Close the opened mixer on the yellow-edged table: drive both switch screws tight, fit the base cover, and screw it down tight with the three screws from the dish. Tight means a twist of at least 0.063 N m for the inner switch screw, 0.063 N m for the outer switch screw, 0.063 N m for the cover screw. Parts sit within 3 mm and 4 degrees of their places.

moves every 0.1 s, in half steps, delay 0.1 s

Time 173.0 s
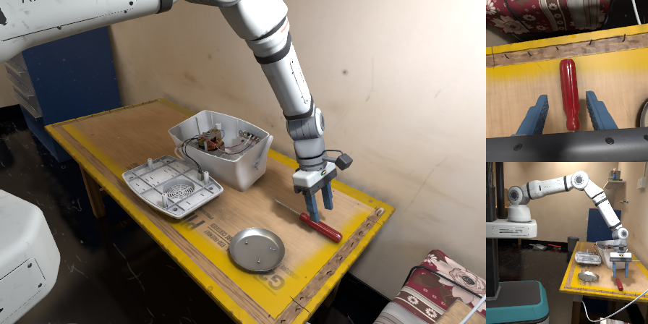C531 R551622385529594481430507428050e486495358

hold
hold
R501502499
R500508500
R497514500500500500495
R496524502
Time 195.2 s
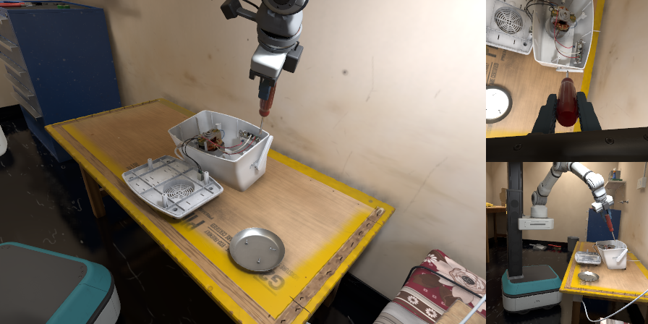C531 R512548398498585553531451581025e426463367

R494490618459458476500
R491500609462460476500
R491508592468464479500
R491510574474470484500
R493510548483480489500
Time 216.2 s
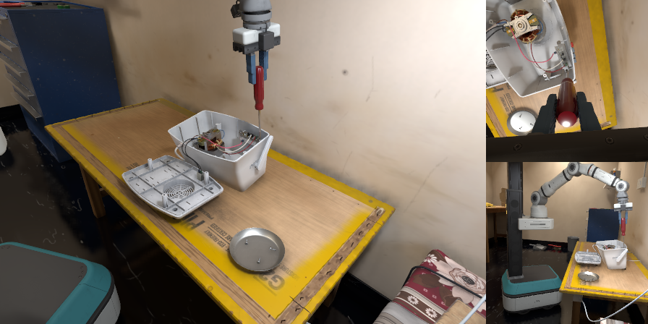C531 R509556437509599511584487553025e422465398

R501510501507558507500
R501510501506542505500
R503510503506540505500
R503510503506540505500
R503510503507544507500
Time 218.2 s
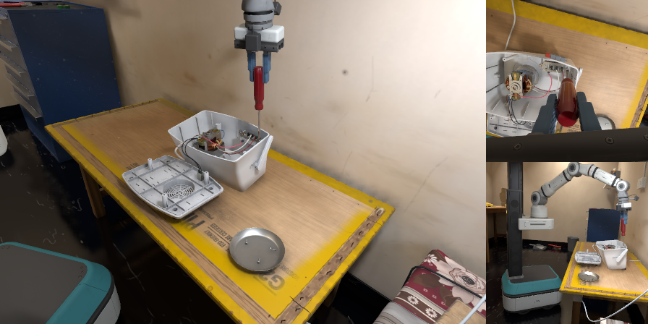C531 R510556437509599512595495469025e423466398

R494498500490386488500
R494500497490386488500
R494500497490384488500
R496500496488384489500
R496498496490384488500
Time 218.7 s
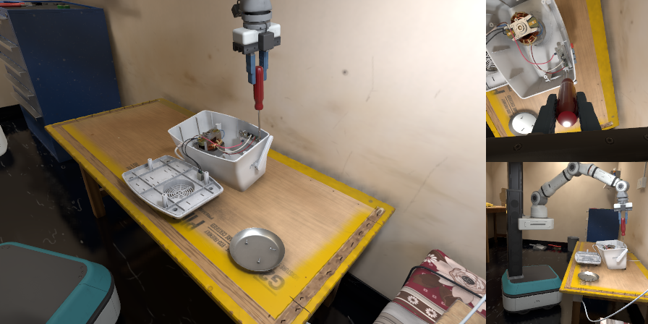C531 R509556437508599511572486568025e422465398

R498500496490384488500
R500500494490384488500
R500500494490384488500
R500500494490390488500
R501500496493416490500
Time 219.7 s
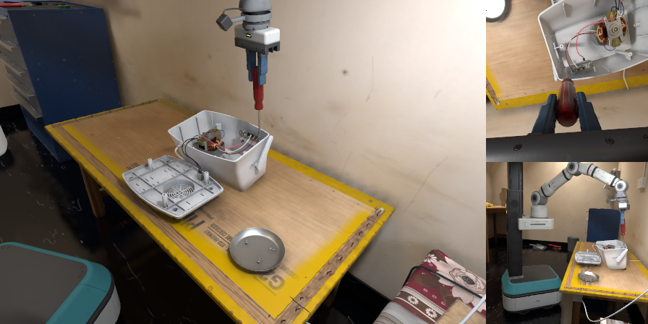C531 R509556435508599510431498573025e422464397

R501500499494430492500
R504498498491402489500
R504498498490388488500
R504500498490386488500
R506498500490386488500
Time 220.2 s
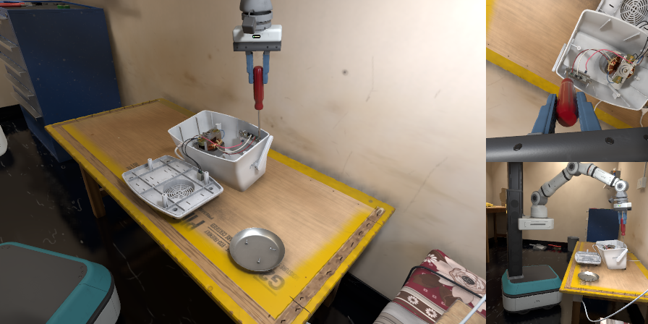C531 R509556435509599511400509502025e422464397

R507498501490384488500
R506498503488384486500
R503498503488384486500
R502498504490384488500
R502498504491390489500
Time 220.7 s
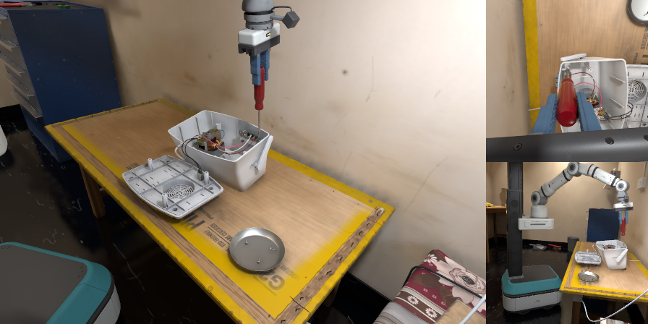C531 R511556435509599511452514413025e423465397

R502498504493414490500
R502500504495444493500
R500504503498472496500
R501508501
R500508500
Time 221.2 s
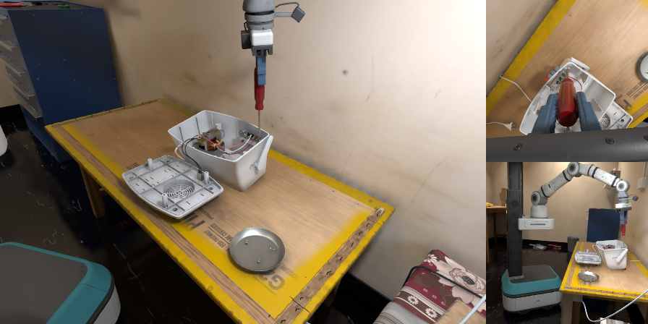C531 R511556436509599512507511401025e423466398

hold
hold
R500504500
R499502499
R498500496
R498502496
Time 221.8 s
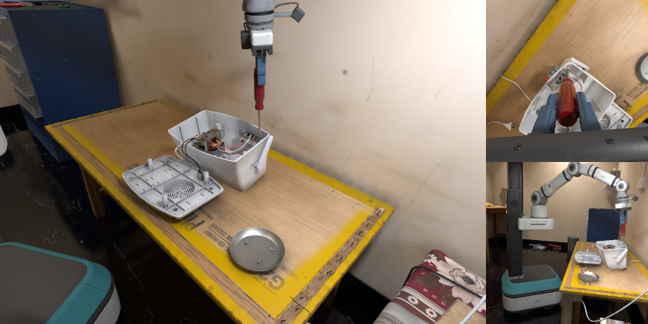C531 R511556436510599512507511401025e423466398

R500502497499500501500
R499502499
R499502501
R500502503
hold
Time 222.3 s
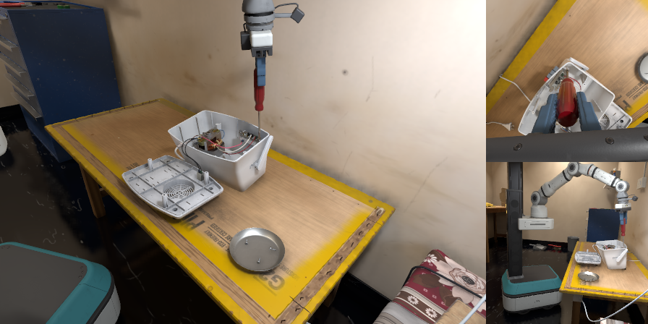C531 R511556436510599511507511401025e423466397

hold
hold
R501504501
R501508501501508501500
R500508500506548505500
R500508497509592511500
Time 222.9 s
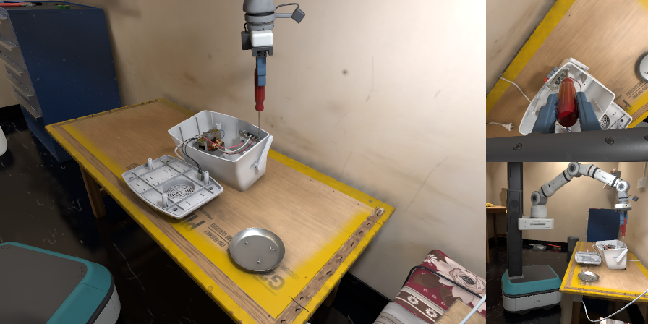C531 R511556436509599511505511401025e423466398

R498510496512616514500
R497510497512620514500
R496510499512620514500
R496508499512620514500
R494508500513620512500
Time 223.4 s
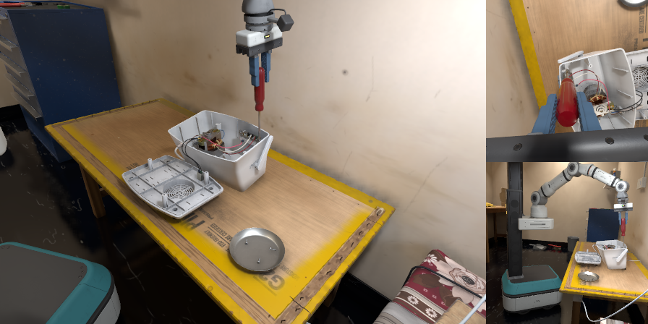C531 R510557435509599510420514441025e423466397

R494508500512622514500
R496508502512622514500
R496508504512620514500
R496508504512620514500
R497508506510620512500
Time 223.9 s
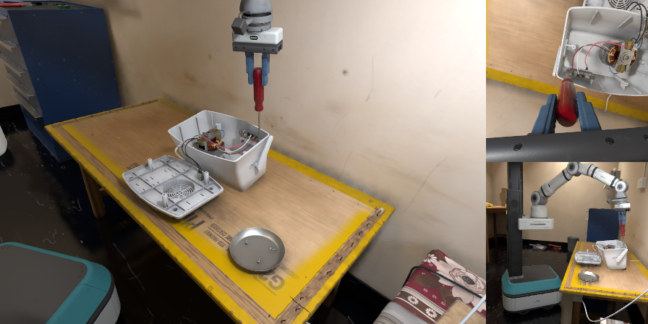C531 R509557435509599510411503546025e422465397

R497508506512620511500
R499508507512622511500
R502508507512622514500
R503508506510616512500
R502508504509588508500
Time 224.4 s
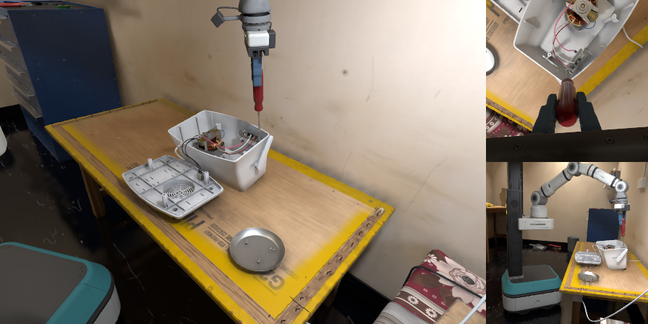C531 R508557436508599510501490599025e422465398

R503508503506558505500
R503508503504544504500
R503508503504542504500
R501508501504540504500
R503508503504540504500
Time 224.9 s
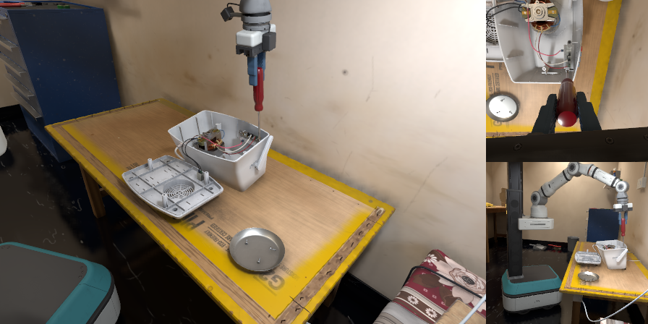C531 R508557437508599511556487582025e422465398

R503508503504542504500
R503508503503542506500
R503508500504540504500
R501508501504540504500
R501508501504540504500
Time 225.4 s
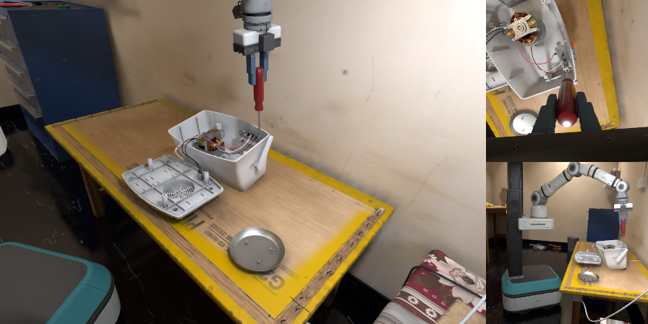C531 R509557437508599511582487556025e423466398

R503508503503540506500
R503508500503540506500
R503508500503540506500
R503508500504542504500
R501508501503542506500
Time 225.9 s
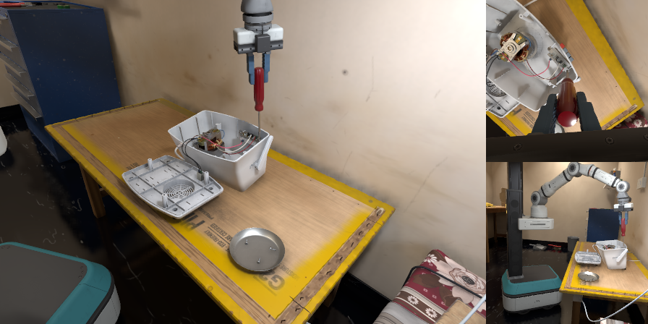C531 R509557437508599511597490523025e423466398

R501508501503540506500
R503508500503546506500
R503508500506572508500
R504508498509602511500
R506508497510618512500
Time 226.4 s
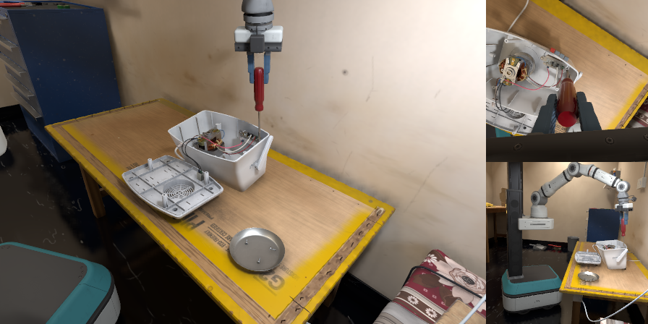C531 R510557437508599511597494477025e423467398

R504508496510612512500
R503502497507572510500
R499496499503520503500
R496496502496458496500
R494496503493412490500
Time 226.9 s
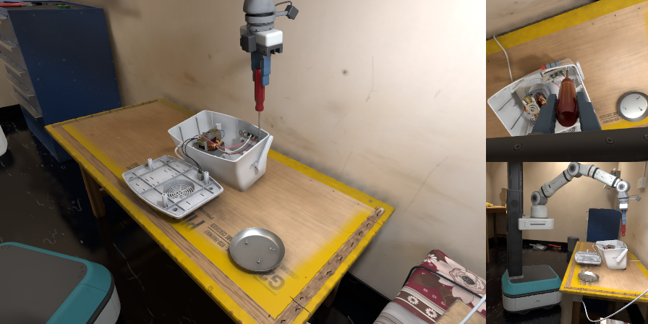C531 R511557437509599512558504419025e423466398

R497498503491390489500
R496500502490386488500
R496500502490384488500
R494498500490384488500
R496498499490384488500
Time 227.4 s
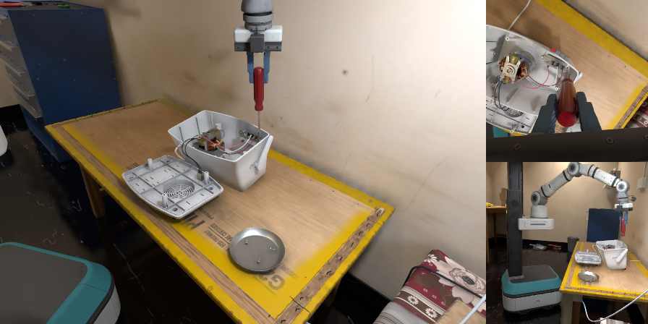C531 R510556437508599511600492500025e423466398

R494500497490384488500
R496500496490384488500
R496500496490386488500
R497498494490386488500
R500500494490384488500
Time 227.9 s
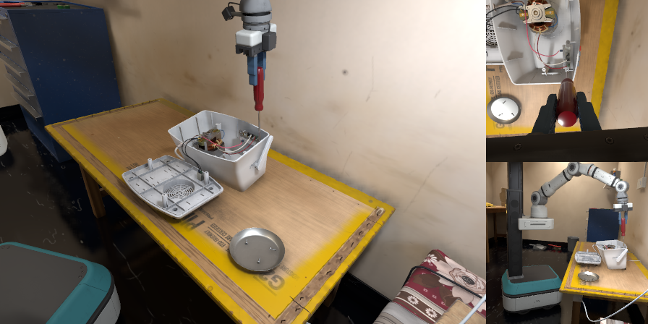C531 R508556437508599511547487587025e422465398

R500500494490384488500
R500500494488384486500
R501500496488384486500
R503500494490384488500
R504500496490384488500
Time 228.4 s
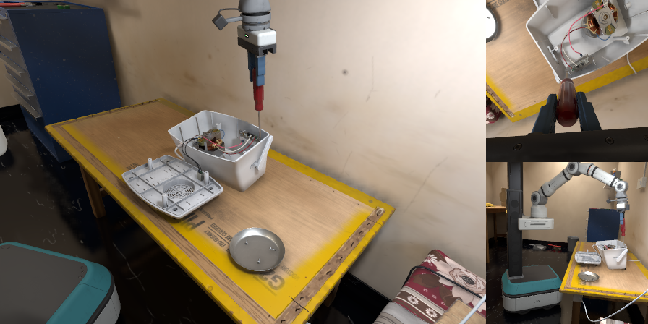C531 R508556435509599510445496583025e422464398

R506498497490384488500
R504500498488384486500
R504500498488386486500
R506498500490386488500
R506498503490384488500
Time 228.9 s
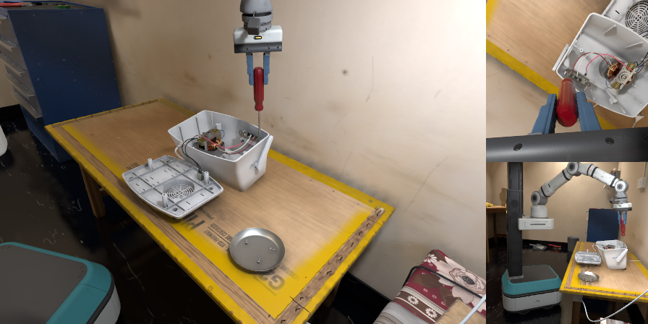C531 R509556435509599510401510492025e422464397

R506498503490384488500
R503498503490384488500
R503500506490384488500
R502498504490390488500
R502498504493414490500
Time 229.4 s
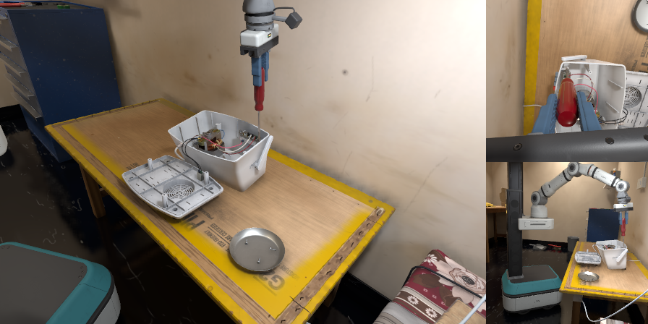C531 R511556435509599511461514409025e423466397

R500500503495444493500
R500504503498472496500
R501508501
R500508500501498501500
hold
